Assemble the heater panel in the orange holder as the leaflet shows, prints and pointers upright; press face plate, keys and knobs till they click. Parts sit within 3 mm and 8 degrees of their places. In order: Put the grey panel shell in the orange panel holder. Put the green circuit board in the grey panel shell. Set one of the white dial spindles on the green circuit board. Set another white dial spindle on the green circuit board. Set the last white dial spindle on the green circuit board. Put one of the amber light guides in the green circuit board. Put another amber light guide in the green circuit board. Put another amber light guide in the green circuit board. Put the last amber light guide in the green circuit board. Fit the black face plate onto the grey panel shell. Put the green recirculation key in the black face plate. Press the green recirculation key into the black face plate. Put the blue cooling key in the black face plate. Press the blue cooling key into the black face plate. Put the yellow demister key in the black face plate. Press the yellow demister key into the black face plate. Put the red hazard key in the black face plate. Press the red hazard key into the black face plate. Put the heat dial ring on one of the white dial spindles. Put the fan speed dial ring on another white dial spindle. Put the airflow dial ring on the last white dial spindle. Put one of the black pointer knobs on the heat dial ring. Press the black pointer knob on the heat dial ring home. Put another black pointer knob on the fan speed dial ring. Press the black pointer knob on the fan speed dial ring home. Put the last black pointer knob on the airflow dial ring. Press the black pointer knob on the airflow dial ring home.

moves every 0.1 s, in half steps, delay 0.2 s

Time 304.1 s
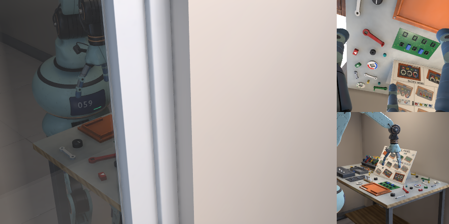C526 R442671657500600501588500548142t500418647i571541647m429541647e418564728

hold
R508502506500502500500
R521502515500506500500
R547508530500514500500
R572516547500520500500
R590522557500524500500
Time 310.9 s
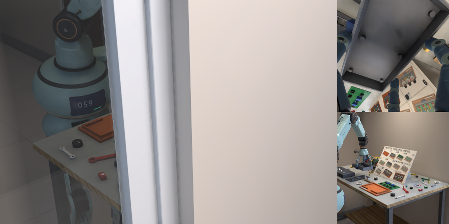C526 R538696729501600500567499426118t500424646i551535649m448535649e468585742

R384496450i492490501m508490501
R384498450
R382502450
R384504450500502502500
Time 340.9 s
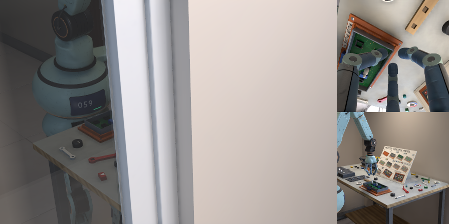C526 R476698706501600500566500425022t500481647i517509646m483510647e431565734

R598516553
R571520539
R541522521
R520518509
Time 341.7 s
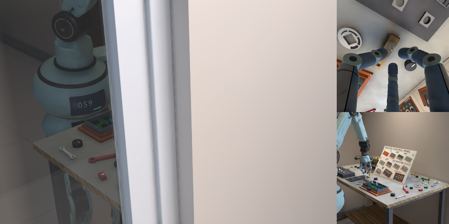C526 R501704721500600500566500425022t500481647i517509646m483510647e449573736

hold
R500508500
R500522500
R500536500500502500500
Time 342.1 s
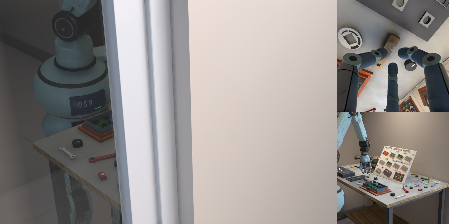C526 R501704721500600500566500425022t500481647i517509646m483510647e449573736

R500546498
R500544500
R500534500
R500520500
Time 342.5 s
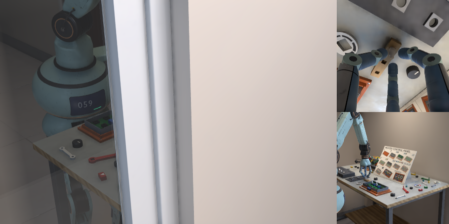C526 R501712721500600500566500425022t500481647i517509646m483510647e454576734

hold
hold
Rt500505500i496498500m504497500
hold
Rt500505500i496498500m505497500
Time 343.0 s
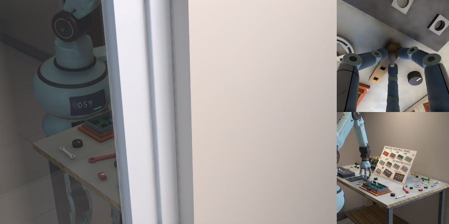C526 R501716721500600500566500425022t500481647i517509646m483510647e457579733

Rt500505500i496498500m505497500
Rt500505500i496498500m505498500
Rt500500499i496497500m501500500
Rt500503498i496498498m504498497
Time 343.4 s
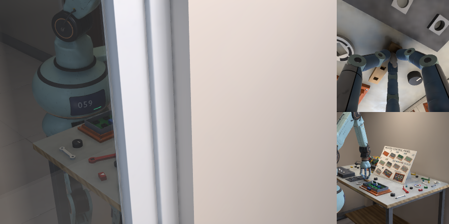C526 R501716721500600500566500425011t500487647i512507647m488507647e457579733

Rt500506496i493496495m509495494
Rt500505498i495497496m507496496
hold
hold
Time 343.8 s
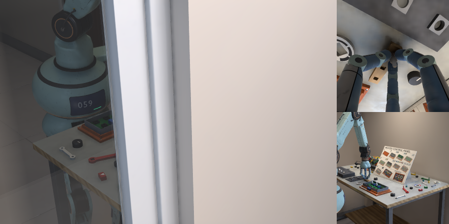C526 R501716721500600500566500425009t500488646i511506647m489506647e457579733

R500484500
R498466500
R494444498
R484430491
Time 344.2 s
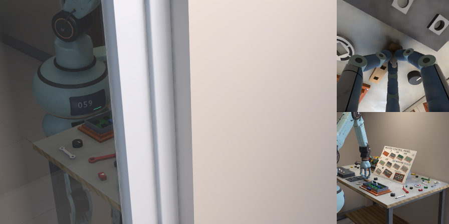C526 R501714721500600500566500425008t500488646i511506646m489506646e456578734

R453434472t500505498i493497497m507496497
R420448451t500506497m507495496
R400466440i492496496m508494496
R396484438
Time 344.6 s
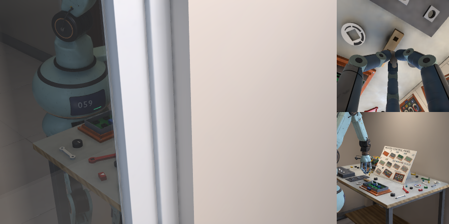C526 R497701718501600500566500425008t500489646i511506646m489506646e445570736

R394492436
R392496434
R392496434
R394494436
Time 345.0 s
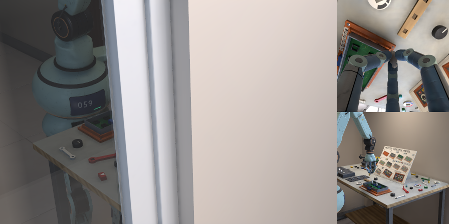C526 R475696704501600501566500425008t500489646i511506646m489506647e430564735

R392494436
R394498436
R408514445
R428530455
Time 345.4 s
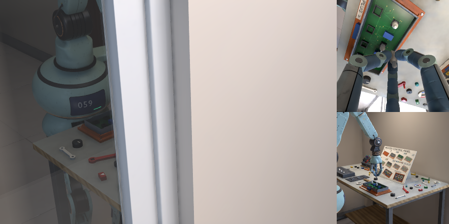C526 R452694690502600501566500425008t500489646i511506646m489506647e421562734

R459546475498498504500m509497495
R484552489
R498544498
R500530500500500500500
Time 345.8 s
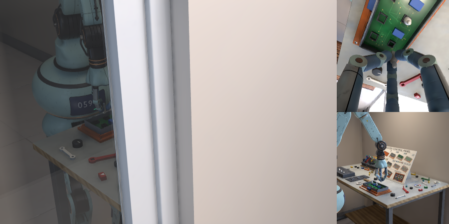C526 R436700681501600501566500425008t500489646i511506646m489504647e420565726

R500514500
hold
hold
R500504502498502496500t500505498i491496496m510498496
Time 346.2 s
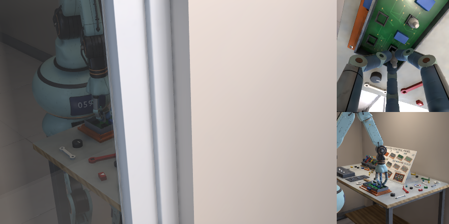C526 R436707680501600501566500425008t500489646i511506646m489505646e422568721

R498508504496502492500
R496512504496502492500
R498514502496500494500t500503499i492497496m509498496
R500518502t500502499i493497496m508498496
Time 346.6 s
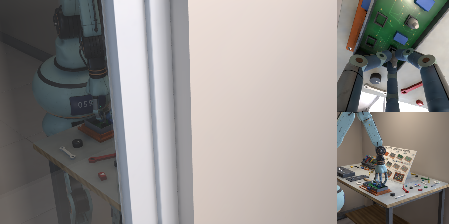C526 R436708681504600499566497425008t500490646i511506646m489505647e421568721

R500518500
hold
Rm508499497
R500502500t500503499i492497497m508498497
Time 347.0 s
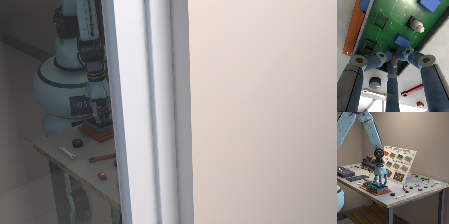C526 R436712681506600498566494425008t500489646i511506646m489505646e421570718

Rt500504498i491497496m509498496
Rt500503499i493497497m508498497
Rt500501500i498499499m503499499
Rt500499500i501500500m499501500
Rt500496500i503502500m497502500
Rt500494500i504503500m496503500
Rt500493500i505503500m495503500
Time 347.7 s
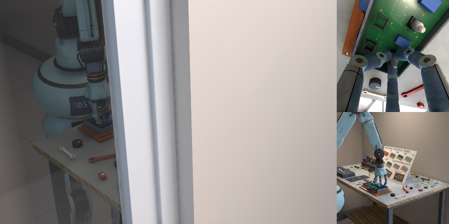C526 R436712681506600498566494425009t500489646i512507646m488506647e421570718

Ri502501500m497502500
hold
R500498500
R500484500
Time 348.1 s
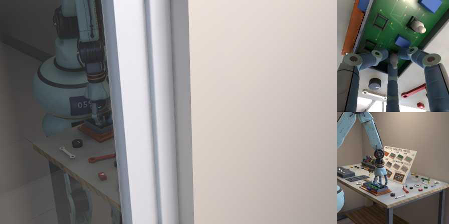C526 R436712681506600498566494425021t500482646i516509646m484509647e421570718

R502466500t500499500i501501500m499501500
R512450504
R532442511500498500500
R567458524502492502500
